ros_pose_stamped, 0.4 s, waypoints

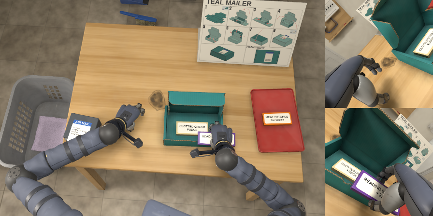R 478 -157 858, 14 1 -99, 99 1 14, 47, tips 15 14 125, 24 76 125, 7 76 125, -10 43 56, -22 42 51. L 535 149 857, 16 -7 -98, -90 41 -17, 55, tips 15 -12 124, 24 -81 125, 6 -82 125, -10 -40 66, -22 -39 60. Base. Camera 55 11 2124, 39 3 -92, 5 -100 -1
right_pose: {position: {x: 0.4776, y: -0.1570, z: 0.8579}, orientation: {x: 0.703, y: 0.708, z: 0.052, w: 0.047}}
right_gripper: {position: 0.0471}
right_thumb: {thumb_x: 0.0152, thumb_y: 0.0143, thumb_z: 0.1246}
right_index: {index_x: 0.0238, index_y: 0.0763, index_z: 0.1252}
right_middle: {middle_x: 0.0066, middle_y: 0.0764, middle_z: 0.1252}
right_ring: {ring_x: -0.0098, ring_y: 0.0429, ring_z: 0.0559}
right_little: {little_x: -0.0218, little_y: 0.0419, little_z: 0.0509}
left_pose: {position: {x: 0.5354, y: 0.1486, z: 0.8570}, orientation: {x: -0.540, y: 0.837, z: -0.073, w: 0.048}}
left_gripper: {position: 0.0547}
left_thumb: {thumb_x: 0.0152, thumb_y: -0.0120, thumb_z: 0.1243}
left_index: {index_x: 0.0236, index_y: -0.0813, index_z: 0.1252}
left_middle: {middle_x: 0.0061, middle_y: -0.0822, middle_z: 0.1251}
left_ring: {ring_x: -0.0103, ring_y: -0.0398, ring_z: 0.0658}
left_little: {little_x: -0.0216, little_y: -0.0389, little_z: 0.0597}
base: {forward: 0.0000, left: 0.0000, turn_left: 0.000}

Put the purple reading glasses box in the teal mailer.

right_pose: {position: {x: 0.5070, y: -0.0836, z: 0.8563}, orientation: {x: 0.702, y: 0.708, z: 0.054, w: 0.056}}
right_gripper: {position: 0.0328}
right_thumb: {thumb_x: 0.0160, thumb_y: 0.0262, thumb_z: 0.1234}
right_index: {index_x: 0.0233, index_y: 0.0704, index_z: 0.1246}
right_middle: {middle_x: 0.0064, middle_y: 0.0705, middle_z: 0.1240}
right_ring: {ring_x: -0.0100, ring_y: 0.0423, ring_z: 0.0561}
right_little: {little_x: -0.0215, little_y: 0.0419, little_z: 0.0509}
left_pose: {position: {x: 0.5352, y: 0.1484, z: 0.8571}, orientation: {x: -0.539, y: 0.837, z: -0.073, w: 0.048}}
left_gripper: {position: 0.0542}
left_thumb: {thumb_x: 0.0154, thumb_y: -0.0128, thumb_z: 0.1240}
left_index: {index_x: 0.0236, index_y: -0.0812, index_z: 0.1252}
left_ring: {ring_x: -0.0104, ring_y: -0.0398, ring_z: 0.0658}
left_little: {little_x: -0.0213, little_y: -0.0389, little_z: 0.0598}
base: {forward: 0.0001, left: 0.0000, turn_left: 0.000}
